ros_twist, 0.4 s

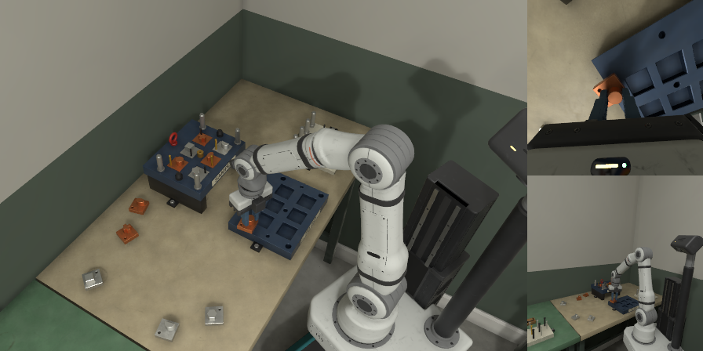R 156 -375 82, 1 1 -100, -100 2 -1, 23. Base. Camera 651 253 1142, -44 -51 -74, -79 61 4

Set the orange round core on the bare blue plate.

twist: {linear: {x: -0.108, y: 0.001, z: -0.021}, angular: {x: -0.01, y: 0.01, z: -0.22}}
gripper: {position: 0.001}
cmd_vel: {linear: {x: 0.000, y: 0.000}, angular: {z: 0.000}}
